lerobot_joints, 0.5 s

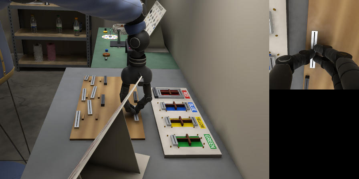R joints 113 25 -117 102 -69 17 -29, 770 -90 39, 0 0 -100, -97 -23 0, 0, tips 0 -9 176, 15 8 178, -15 8 178. Torso joints 534. Base. Camera 855 -1009 561, -9 90 -43, 99 12 4
{"j1.pos": 113.0, "j2.pos": 25.2, "j3.pos": -117.0, "j4.pos": 101.7, "j5.pos": -69.5, "j6.pos": 16.9, "j7.pos": -28.7, "grip.pos": 0, "thumb_x.pos": 0.0, "thumb_y.pos": -8.5, "thumb_z.pos": 176.2, "index_x.pos": 15.2, "index_y.pos": 8.3, "index_z.pos": 178.1, "middle_x.pos": -15.2, "middle_y.pos": 8.3, "middle_z.pos": 177.9, "t1.pos": 534.2, "forward.pos": 0.0, "left.pos": 0.0, "turn_left.pos": 0.0}

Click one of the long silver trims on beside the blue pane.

{"j1.pos": 114.9, "j2.pos": 24.1, "j3.pos": -116.8, "j4.pos": 100.0, "j5.pos": -70.2, "j6.pos": 19.6, "j7.pos": -37.8, "grip.pos": 0, "thumb_x.pos": 0.0, "thumb_y.pos": 5.4, "thumb_z.pos": 169.3, "index_x.pos": 15.2, "index_y.pos": -2.4, "index_z.pos": 173.7, "middle_x.pos": -15.2, "middle_y.pos": -2.3, "middle_z.pos": 173.3, "t1.pos": 534.4, "forward.pos": -0.2, "left.pos": 0.0, "turn_left.pos": 0.0}
